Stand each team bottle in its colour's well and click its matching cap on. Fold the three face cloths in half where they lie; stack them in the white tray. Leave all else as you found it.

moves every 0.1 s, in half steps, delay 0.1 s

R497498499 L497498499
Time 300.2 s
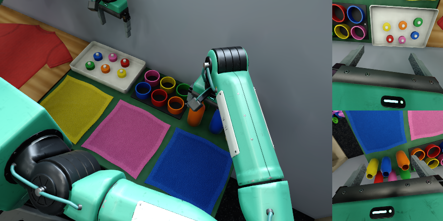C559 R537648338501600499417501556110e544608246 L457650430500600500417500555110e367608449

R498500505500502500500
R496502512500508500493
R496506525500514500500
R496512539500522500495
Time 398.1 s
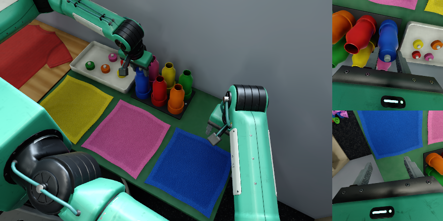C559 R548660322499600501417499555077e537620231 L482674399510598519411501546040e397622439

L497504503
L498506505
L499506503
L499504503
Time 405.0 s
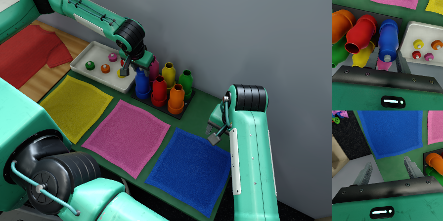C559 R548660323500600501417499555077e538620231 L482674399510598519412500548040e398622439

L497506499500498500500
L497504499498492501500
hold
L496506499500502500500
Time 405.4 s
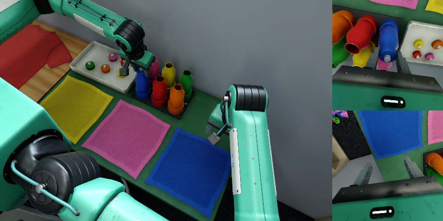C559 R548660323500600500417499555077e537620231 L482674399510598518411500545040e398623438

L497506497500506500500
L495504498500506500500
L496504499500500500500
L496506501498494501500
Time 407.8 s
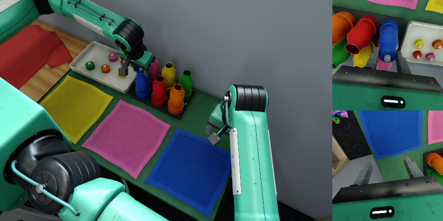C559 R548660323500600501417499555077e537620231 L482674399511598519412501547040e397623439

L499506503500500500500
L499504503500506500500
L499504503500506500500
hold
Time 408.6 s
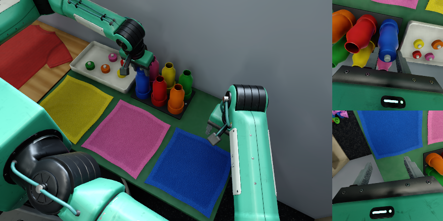C559 R548660323500600501417499555077e538620231 L483674400510598519411500545040e398623439

L501504497500508500500
L499506496500504500500
L497504499500496500500
L497504497500492500500
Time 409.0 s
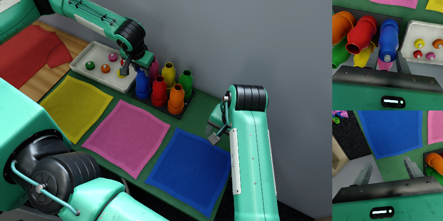C559 R548660323500600500417499555077e538620231 L483674399510598519412500548040e398623438

hold
L497506497499504498500
L495504498499508498500
L495504498
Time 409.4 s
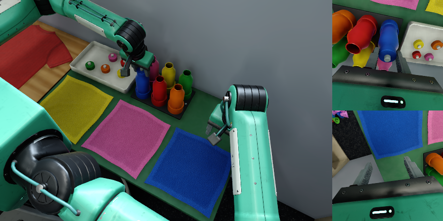C559 R548660323499600501417499555077e537620231 L483674399510598519412500547040e398623439

L495504498498498501500
L495506498498494501500
L496506499
L494504500
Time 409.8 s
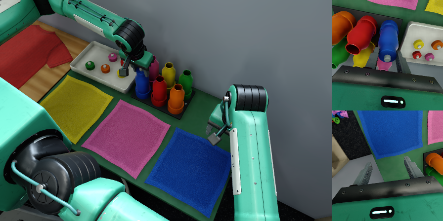C559 R548660323499600501417499555077e537620231 L482674399510598519411500546040e398624439

L494504500500506500500
L494506502
L496506501498500501500
L496504501498494501500
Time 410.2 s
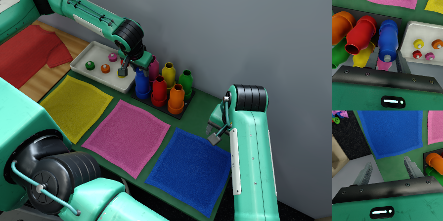C559 R548660323500600501417499555077e537620231 L482674399511598519412501548040e397624439

L496504501501494502500
L496506501501500502500
L496506501500506500500
L497504503500506500500
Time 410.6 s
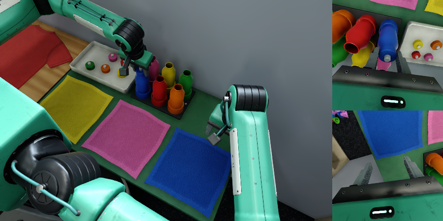C559 R548660322499600501417499555077e538620231 L482674400511598519412501547040e397624439

L499504503
L499506503500496500500
L500506500500492500500
L500504500
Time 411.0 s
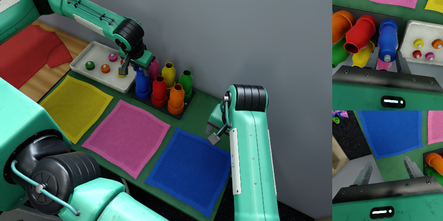C559 R548660323500600501417499555077e538620231 L482674400510598519411501546040e397624439

L500504500500504500500
L501504502500506500500
hold
hold
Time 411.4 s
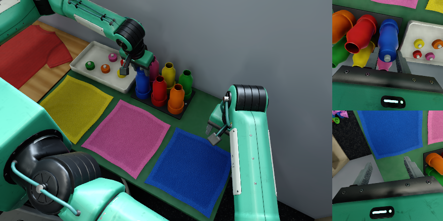C559 R548660323500600501417499555077e538620231 L483674400510598518412500547040e398624439

hold
L497510499500498500500
L495516498
L495520498
L497522499
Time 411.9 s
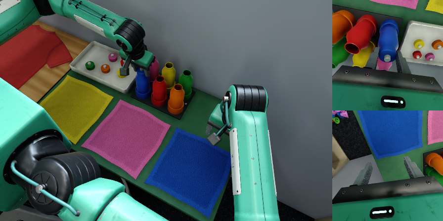C559 R548660322500600501417499555077e538620231 L482675400510598519412500547040e398624439

L496526501
L496528499
L496528499
L496528499
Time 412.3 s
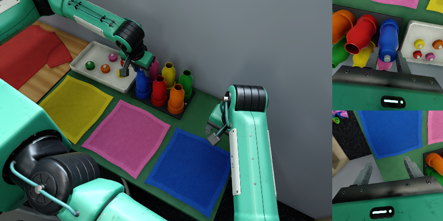C559 R548660322500600501417499555077e538620231 L483675400511597519412501547040e398624439

L496528499
L496530499
hold
hold
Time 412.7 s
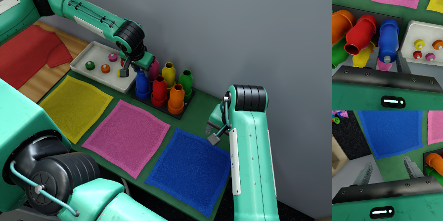C559 R548660322500600501417499555077e538620231 L483676400511597519412501547040e398625439

hold
L498508501498500501500
L496516501
L496514499
L496512499498500501500
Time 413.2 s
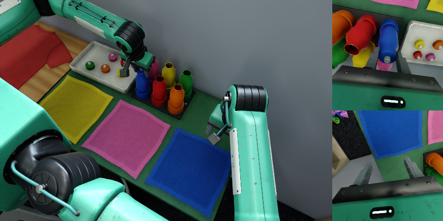C559 R548660323500600501417499555077e538620231 L483676400511598519412501547040e398625439

hold
L496510499
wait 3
L496506499
L496500499
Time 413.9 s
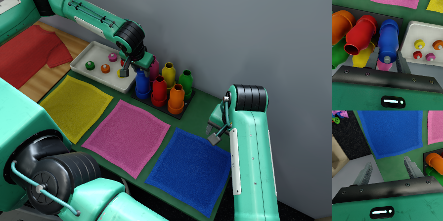C559 R548660323500600501417499555077e538620231 L483676400511598519412501547040e398625439

L496496499
L497492499
L497490499
L497494499
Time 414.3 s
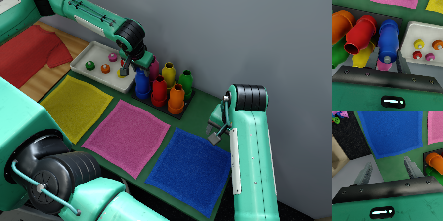C559 R548660323499600501417499555077e537621231 L482674400510598518412501547040e398625439

hold
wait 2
L497502499
L497506499500500500520
hold
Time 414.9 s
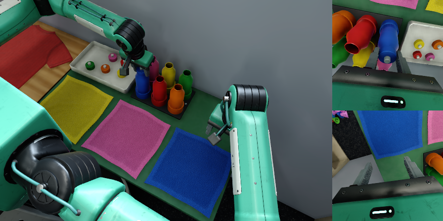C559 R548660323499600501417499555077e537620231 L482675400510598518412500547045e398625439

hold
hold
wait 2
L497492499
L497482499
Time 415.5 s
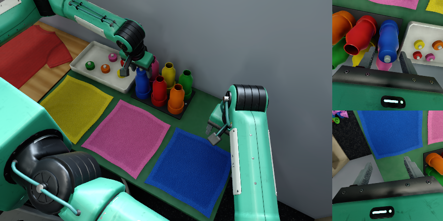C559 R548660323499600500417499555077e537620231 L482675400510598518412500547060e398625439

L496472499
L496466501
L495456504
L491450510
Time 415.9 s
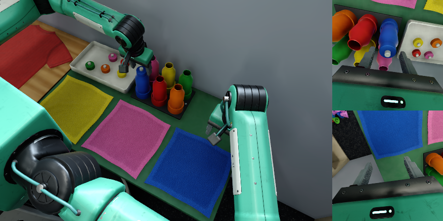C559 R548660323499600500417499555077e537620231 L482668400510598518412501547060e398621439

L476458527
L459474548e457484521
Re501498502 L449488562e440490529
L445494567
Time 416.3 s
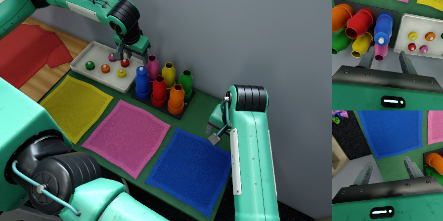C559 R548660323499600501417499555077e538621231 L475661410510598518412501547060e388618444

L445498567
L444502570
L445498569
L445500569
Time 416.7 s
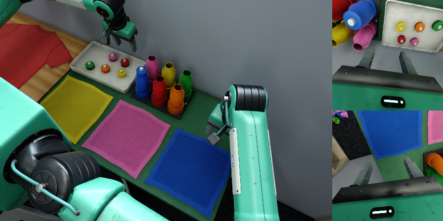C559 R548660323499600500417499555077e537620231 L463661425510598518412501547060e371619449

L443506568e431500513
L444516566e434504510
L450534559
L456552551501498502500
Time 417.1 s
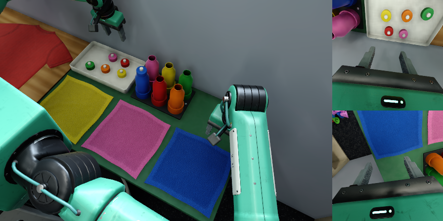C559 R548660323500600501417499555077e537621231 L453664438510598518412501547060e356621452

L464568538
L471578527
L477580519
L480580515
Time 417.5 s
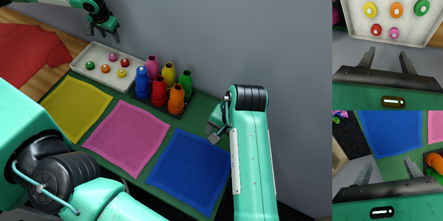C559 R548660323499600501417499555077e537621231 L446680446509598518411500546060e348630452

L483578512e486532496
L487574511e492526496
L494564506
L498556501
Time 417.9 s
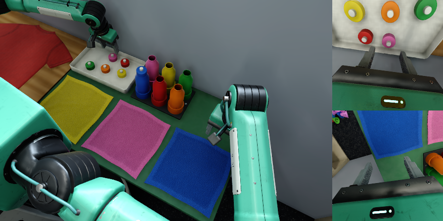C559 R548660323499600500417499555077e537621231 L443698449509598518411500546060e346637451

L500544500
L498536501
L498526501
L498516501
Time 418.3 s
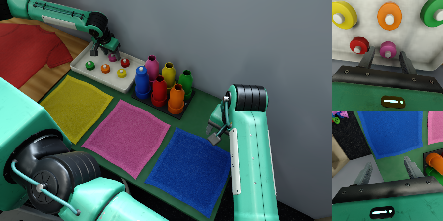C559 R548660323499600500417499555077e537621231 L443708449509598518411500546060e346641450

L497506499
hold
hold
L498498501500500500460
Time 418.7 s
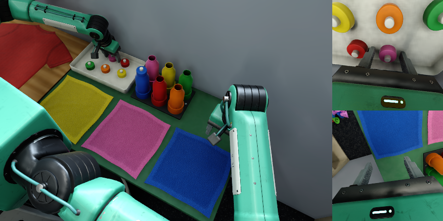C559 R548660323499600501417499555077e537621231 L443709449509598518411500546060e346642450

L498498501500500500460
L497498499500500500460
hold
hold
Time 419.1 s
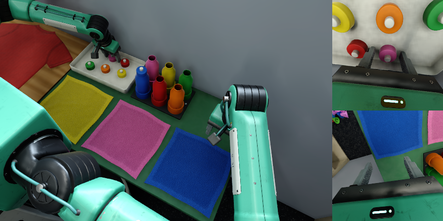C559 R548660323499600500417499555077e537621231 L443709449509598518411500546057e346642450

L498500501501500497460
L498500501501500497460
L497500499500500500500
hold
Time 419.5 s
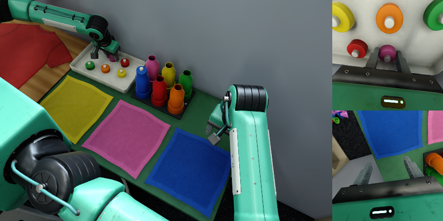C559 R548660323499600501417499555077e537621231 L443709449510598519411500546040e346642450

hold
L497490499
L496480499
L496468499
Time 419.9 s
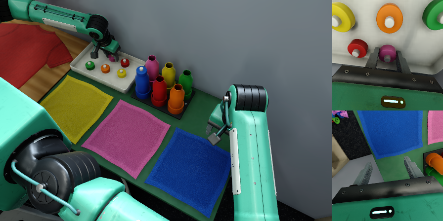C559 R548660323499600500417499555077e537621231 L443707449510598519411500546040e346641450

L497458497
L500444494e506472504
L505434490e510466505
L516426484e523464505
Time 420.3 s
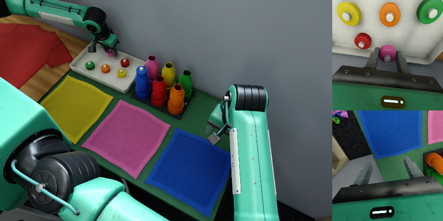C559 R548660323499600500417499555077e537620231 L444694447510598519411500546040e346636451

L524424477
L533426474
L540430469
L544430468
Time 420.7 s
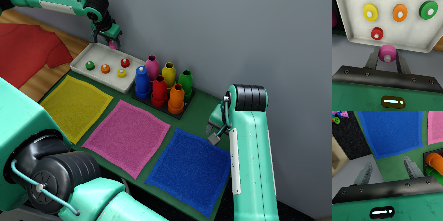C559 R548660323499600500417499555077e537621231 L453677441509598519411500546040e355628452

L543432466
L543434466
Re501496504 L547440465e562464489
L557448462
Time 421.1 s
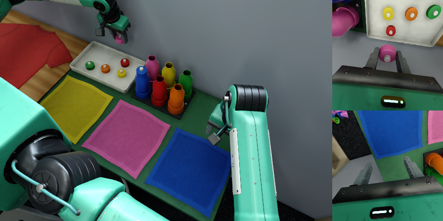C559 R548660323500600500417499555077e537621231 L462665435510598519411500546040e368621450

L564462457
L569476455
L568488458
L562496460
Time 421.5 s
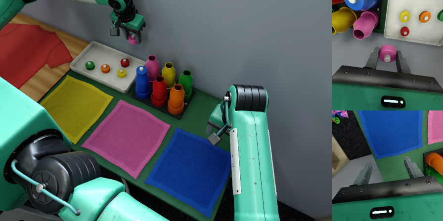C559 R548661323499600500417499555077e537620231 L480659424509598519411499546040e385618445

L557498462e561496473
Re501498504 L547500469e550494474
L536500475e541496478
L524500483
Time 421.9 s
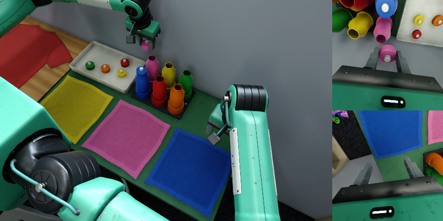C559 R548661323499600500417499555077e537621231 L489660418509598519411500546040e396617439

L516496490
L506498494
L499498498
hold
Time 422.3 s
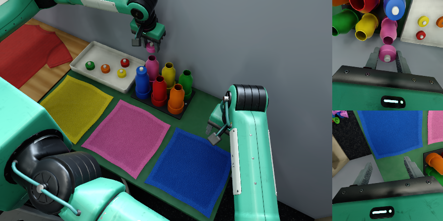C559 R548660323500600500417499555077e537621231 L492660417510598519411500546040e399617438

hold
L497510499
L497522497498500501500
L497534497
L497538499
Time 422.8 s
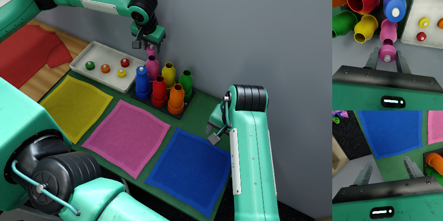C559 R548660323499600501417499555077e537621231 L492665416509598518411500546040e399620438

L497532499
L497524499
L496514499
hold
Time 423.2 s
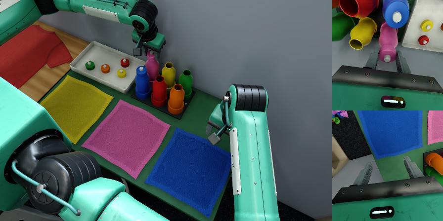C559 R548660323499600500417499555077e537621231 L492671416509598518411500546040e399623438

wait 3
L497498499
L499502498
L500504500
L498506501
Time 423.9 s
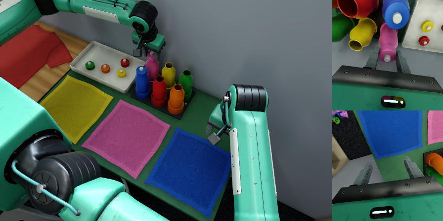C559 R548660323499600501417499555077e537621231 L492671416509598518411500546040e399623438

L497506499
L497508499
hold
hold
hold
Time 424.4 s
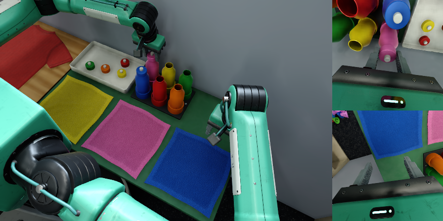C559 R548660323500600501417499555077e537621231 L492671416509598518411500546040e399624438

hold
hold
L497506499
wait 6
L497498499
hold
L496498499
L493498498
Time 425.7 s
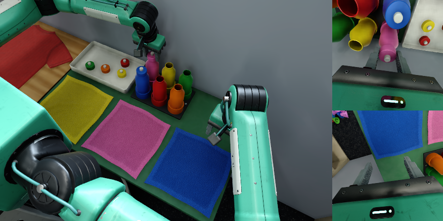C559 R548660323499600500417499555077e537621231 L492671416509598518411500546040e399624438

hold
hold
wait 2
L497502499
L497506499
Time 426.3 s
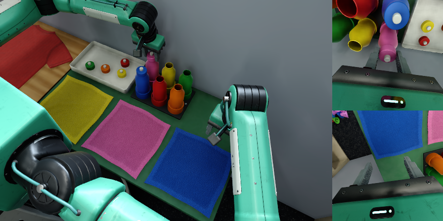C559 R548660323499600501417499555077e537621231 L491672416509598518411500546040e399624438

L498508501
L496508501
L496506499
L497506499
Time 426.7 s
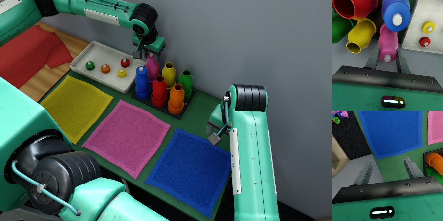C559 R548660323499600500417499555077e537621231 L491674416509598518411500546040e399625438

L497506499
L497508499
hold
hold
hold
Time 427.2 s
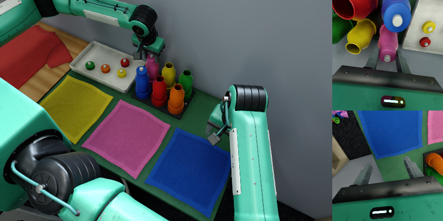C559 R548660323500600501417499555077e537621231 L492674416510598518411500546040e399625438

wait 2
L497510499
L497516499
L497520499
L496524499
hold
L497524499
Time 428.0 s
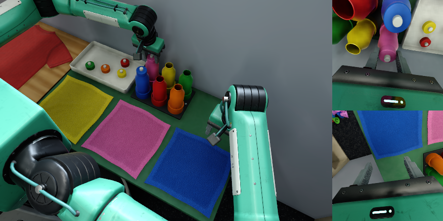C559 R548660322500600501417499555077e538620231 L492674416510598519411500546040e399626438

L497526499
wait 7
L498504501
L497508499
L496502499
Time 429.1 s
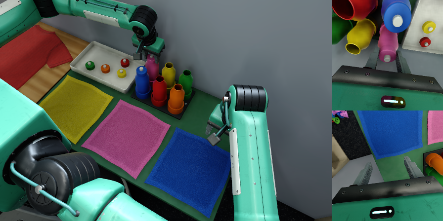C559 R548661323499600500417499555077e538621231 L492674417509598518411500546040e399626438

L495494498
hold
L497494499
hold
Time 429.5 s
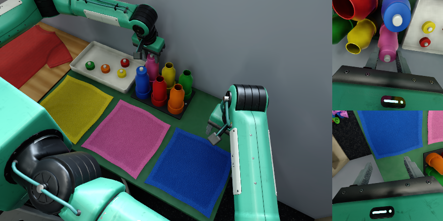C559 R548660323499600500417499555077e537621231 L491674416509598518411500546040e399626438

hold
hold
L498500501
L498502501500502500520
L496502499
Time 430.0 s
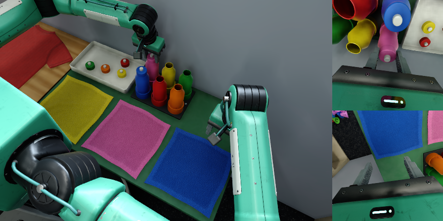C559 R548660323499600501417499555077e537621231 L492674416509598518412500547041e399626438

hold
hold
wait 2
L497490499
L497480499
